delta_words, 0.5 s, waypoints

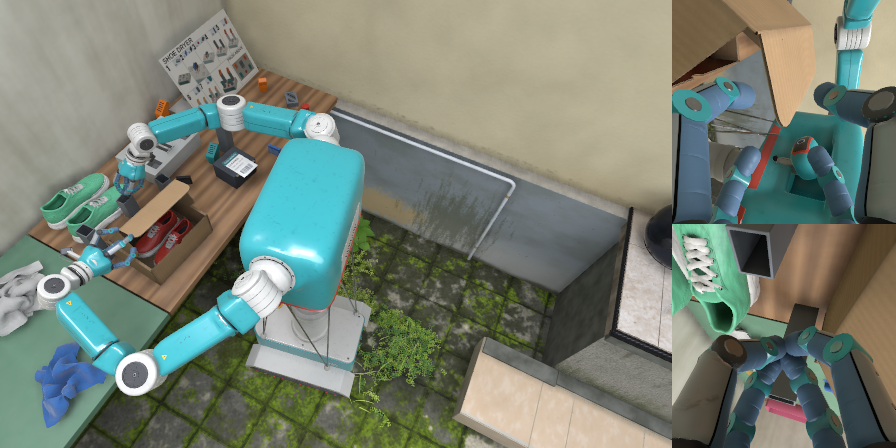R -637 1140 868, -44 84 -32, 41 -13 -91, 0, tips 0 -7 122, 10 0 123, 0 4 123, -10 0 123. L -538 1033 614, 43 28 86, -55 -67 49, 55, tips 0 35 123, 34 0 123, 0 -34 123, -34 0 123. Base. Camera 1314, 4 83 55, 100 -5 0

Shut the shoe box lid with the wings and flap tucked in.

R right 0t500502499i496500498m500494498r503500498 L left 15 up 49 away 4 tipnear 18 ccw 4 tipleft 15 open 44t500522500i522500500m500478500r478500500 B500500500
